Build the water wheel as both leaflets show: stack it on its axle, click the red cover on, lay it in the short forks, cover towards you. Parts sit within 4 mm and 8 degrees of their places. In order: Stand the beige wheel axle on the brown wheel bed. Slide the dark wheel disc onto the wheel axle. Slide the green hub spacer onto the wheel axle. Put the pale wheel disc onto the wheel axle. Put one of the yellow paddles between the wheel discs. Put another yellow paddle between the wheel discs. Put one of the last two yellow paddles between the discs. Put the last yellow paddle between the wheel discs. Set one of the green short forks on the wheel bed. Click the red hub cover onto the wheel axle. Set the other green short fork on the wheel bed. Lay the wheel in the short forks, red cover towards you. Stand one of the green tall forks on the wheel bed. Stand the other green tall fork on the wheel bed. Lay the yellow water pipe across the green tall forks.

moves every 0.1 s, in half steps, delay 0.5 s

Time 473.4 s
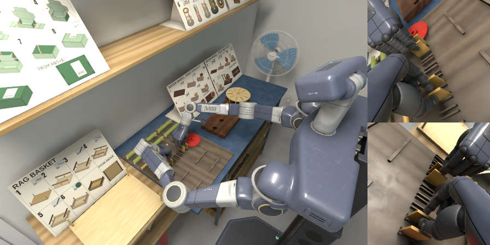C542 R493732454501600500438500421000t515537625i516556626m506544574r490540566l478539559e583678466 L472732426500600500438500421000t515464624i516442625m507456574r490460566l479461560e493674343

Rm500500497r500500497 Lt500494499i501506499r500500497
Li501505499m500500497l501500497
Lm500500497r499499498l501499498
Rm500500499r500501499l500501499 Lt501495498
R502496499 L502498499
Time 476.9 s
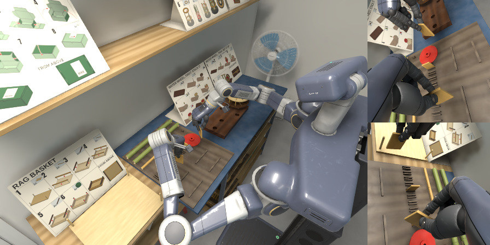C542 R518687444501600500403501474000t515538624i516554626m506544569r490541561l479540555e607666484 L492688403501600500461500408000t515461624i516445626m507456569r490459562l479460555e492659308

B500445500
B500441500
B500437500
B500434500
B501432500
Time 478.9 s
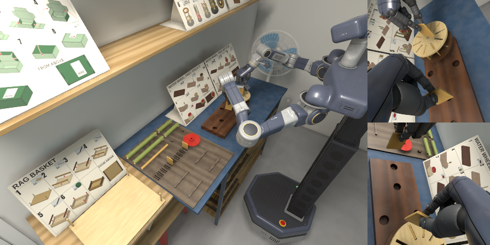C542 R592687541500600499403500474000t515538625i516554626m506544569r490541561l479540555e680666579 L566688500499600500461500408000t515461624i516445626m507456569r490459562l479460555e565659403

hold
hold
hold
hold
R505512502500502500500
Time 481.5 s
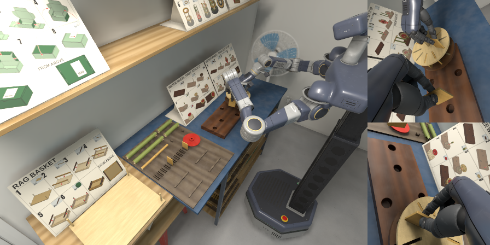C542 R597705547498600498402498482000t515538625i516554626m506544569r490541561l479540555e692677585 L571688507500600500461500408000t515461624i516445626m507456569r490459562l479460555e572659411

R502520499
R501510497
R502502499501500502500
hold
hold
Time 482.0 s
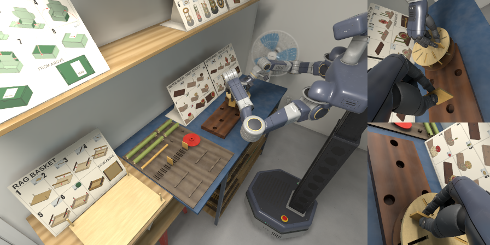C542 R598711547498600498402498482000t515538625i516554626m506544569r490541561l479540555e693681583 L571688507500600500461500408000t515461624i516445626m507456569r490459562l479460555e572659411

Rt500503499i500497499
Rt501500500i500499500
Rt500498500i500501500
Rt500497500i500502500
hold
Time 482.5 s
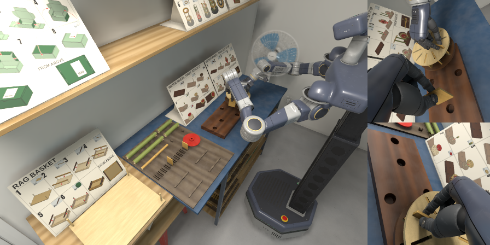C542 R597714547498600498402497482000t515538625i516554626m506544569r490541561l479540555e694683582 L571688507500600500461500408000t515461624i516445626m507456569r490459562l479460555e572659411

hold
Ri499505500
Ri499506499
Ri499507499
Rt501502500i500503499m500500501r500500501l500500501
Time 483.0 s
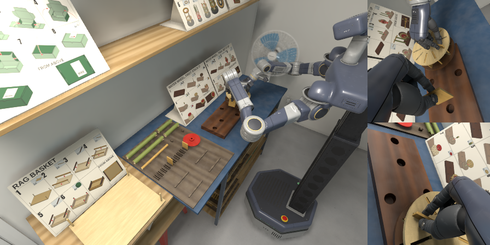C542 R597714547498600498402497482000t515535625i516553626m506544569r490541561l479540555e694683582 L571688507500600500461500408000t515461624i516445626m507456569r490459562l479460555e572659411

R502494499t500497500i499506500m500500502r500500502l500499502 L503498505500498500500
R502482499i499504500m500500502r500499503l500499503 L505500515500496500500
R504462498i500502500m500500502r500500502 L509500533502494499500
R504438500m500500502r500500502l500500502e487462515 L513500556502490499500
R516434515500496500500t500500499m500500502r500500502 L516502575503484501500
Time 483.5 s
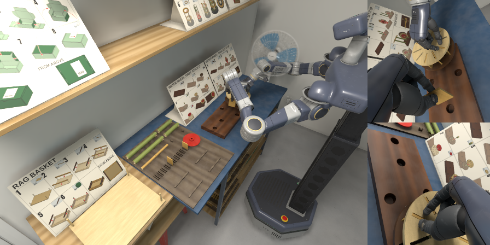C542 R597714547498600498402497482001t515535625i516558625m506544569r490541561l479540555e694683582 L571688507500600500461500408000t515461624i516445626m507456569r490459562l479460555e572659411

R537448540500488500500m500500502 L518502589503482501500e487486566
R557468559499482498500 L520502594503480501500e490484576
R567484570499480498500m500500501 L520500594504480500500e494484576
R567492572500480500500 L520502594504480500500e498484576
R567496570502480499500 L518502593504480500500e504486582
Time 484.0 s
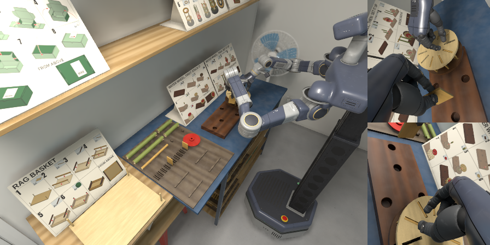C542 R598703547498600498402497482006t515532625i516561625m506544572r490540565l478540559e692678584 L572688516500600501468501405000t515461624i516445626m507456569r490459562l479460555e570659417

R566496573502480499500 L517504592504480500500e509492580
R566496573501480497500 L516508590504480500500e514492582
R567496570501480497500 L515524573504484500500e516504566
R567496570502480499500 L508550540503492501500e512520539
R562496566502480499500 L504556514e506526513
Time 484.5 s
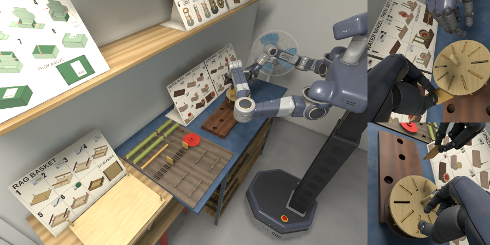C542 R614697565498600498406498465006t515532624i516561625m506544574r490540566l478540559e707676587 L577690543500600503486503401000t515461624i516445626m507456569r490459562l479460555e568654437

R554496558501482497500 L500540500
R544494546502486499500 L500522496
R530496530502490499500 L500508496502498499500
R516498515
R506498504
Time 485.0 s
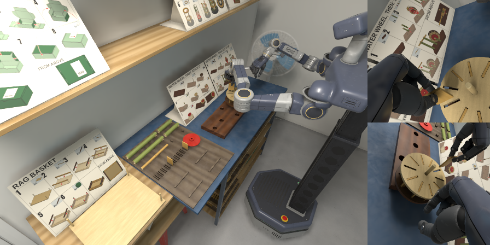C542 R632697586499600499415499448006t515532624i516561625m506544574r490540566l478540559e720676585 L580698562500600505499505400000t515461624i516445626m507456569r490459562l479460555e571654455

hold
hold
hold
hold
R498498496
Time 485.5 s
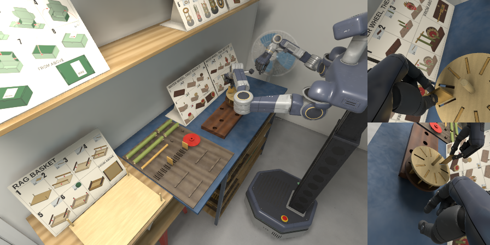C542 R641696596500600500420499440006t515532624i516561625m506544574r490540566l478540559e724674586 L580702562501600506500506400000t515461624i516445626m507456568r490459562l479460555e571657455

R497498495 L498498496
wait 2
L500498496
hold
L500500496
L502504495
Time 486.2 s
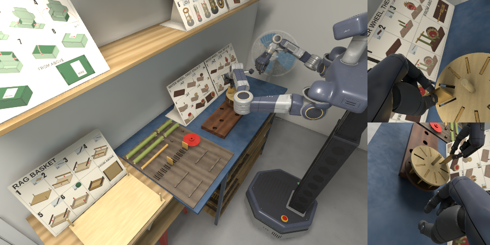C542 R640696596500600500420500440006t515532624i516561625m506544574r490540566l478540559e723674586 L580702562500600506499506400000t515461624i516445626m507456568r490459562l479460555e571657455

L505510491501500502500
L503510492
L500508496
L501504497
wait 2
L501508497
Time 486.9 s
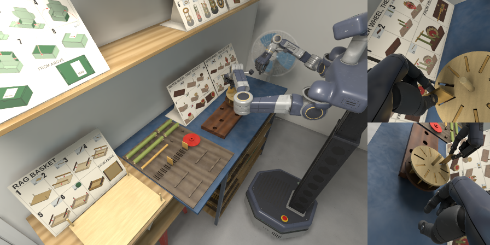C542 R640696596500600500420500440006t515532624i516561625m506544574r490540566l478540559e723674586 L580703561500600506499506400000t515461624i516445626m507456568r490459562l479460555e571658454

L499518498
L499528498499500498500
L498532496
L498530496
L499520498e503508501
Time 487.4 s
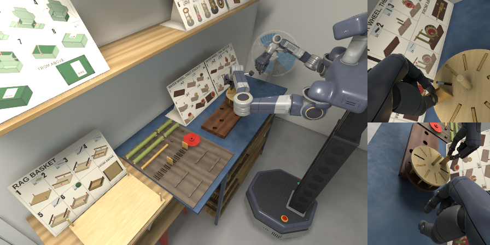C542 R640696596500600500420500440006t515532624i516561625m506544574r490540566l478540559e723674586 L580705561500600506499506400000t515461624i516445626m507456568r490459562l479460555e571659454

L501510497e501500502
hold
hold
hold
hold
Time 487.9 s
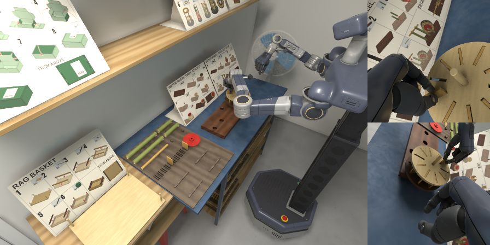C542 R640696596500600500420500440006t515532624i516561625m506544574r490540566l478540559e723674586 L580712561501600506499506400000t515461624i516445626m507456568r490459562l479460555e572663454

Lt500498499i500503499
Lt499500500i500501500
R495498494500498500500 L501492497t500501500i500498500
R485498487 L501482497t500502500i500497500
R467500478500496500500 L500462496t501504500i500496500
R446500466500494500500e459492511 L500438496500502500500t500505500i499495500m500500501r500500501l500500501
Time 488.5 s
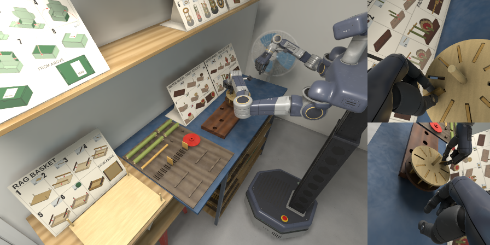C542 R640696596500600500420500440006t515532624i516561625m506544574r490540566l478540559e723674586 L580714561501600506499506400000t515461624i516445626m507456568r490459562l479460555e572663454

R430500456500492500500e446488512 L488432484500508500500t500504500i499497500m500501503r500500502l500500502
R420500449500492500500e434492509 L470450461498520501500m500501504l500501503
R414502446503492501500e424490507 L455470446498528501500r500500502
R414502446503490501500e424490503 L447486441498532501500m499500502r500500502
R415500447500490500500e420488498 L446498437496534502500m499499502l500500501
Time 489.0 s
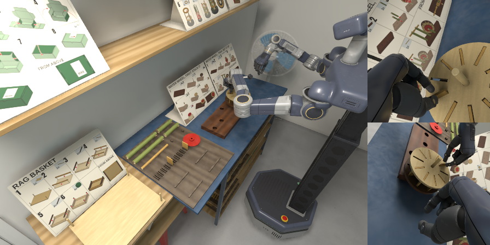C542 R637696594500600499421500438006t515532624i516561625m506544574r490540566l478540559e720674586 L580709561501600506499506400000t515464624i516442626m507456568r490459562l479460555e571661454

R415500447500492500500e418482495 L448500438496534502500r500500501
R417500446501490502500 L449498440496534502500
R418502448501490502500 L448498438496534502500l501500501
R416502449501492502500 L450498442498534501500
R418500448501492502500e415480470 L455498448498530501500e496488506
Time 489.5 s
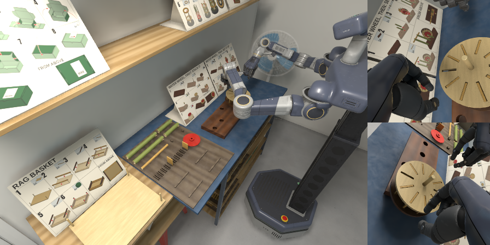C542 R614697581500600500427500432006t515532624i516561625m506544574r490540566l478540559e702671588 L571698551500600504480504402004t515467624i515439626m507457573r490459565l478461558e569658447

R421500451501490502500e417474466 L465500459496524502500
R428500455501492502500 L477498471496516502500
R444500462498494501500 L490498485498508501500
R465500477499496503500
R483500488501498502500
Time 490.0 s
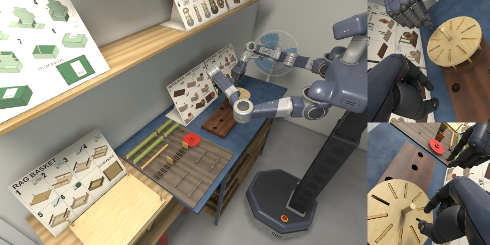C542 R590697566501600500433500426006t515532624i516561625m506544574r490540566l478540559e679667584 L556698534500600502449502414005t515467624i515439626m506456574r490459566l479461560e569660443

R497498495
hold
hold
hold
hold
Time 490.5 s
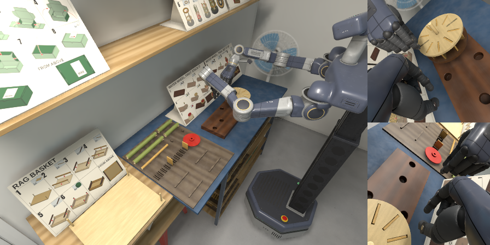C542 R572698555500600500439500421006t515532624i516561625m506544574r490540566l478540559e661662575 L550698527500600500438500421005t515467624i515439626m506456574r490459566l479461560e569658443

hold
R505498502 L504500500
hold
hold
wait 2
B500504500
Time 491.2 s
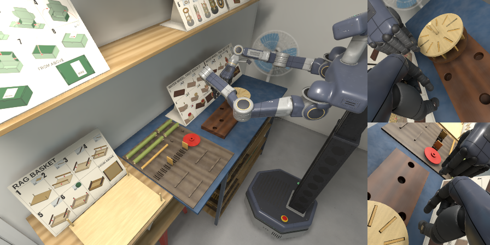C542 R571698555500600500439500421006t515532624i516561625m506544574r490540566l478540559e660662574 L550698528500600500438500421005t515467624i515439626m506456574r490459566l479461560e569658443

B500511500
B500519500
B500526499
B500534499
B500540500
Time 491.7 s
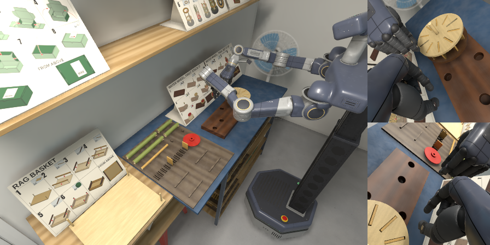C542 R572698555500600500439500421006t515532624i516561625m506544574r490540566l478540559e660662574 L550698528500600500439500421005t515467624i515439626m506456574r490459566l479461560e569658443

B500546500
R501500497 B499551499
B499555498
B500559499
B500562499
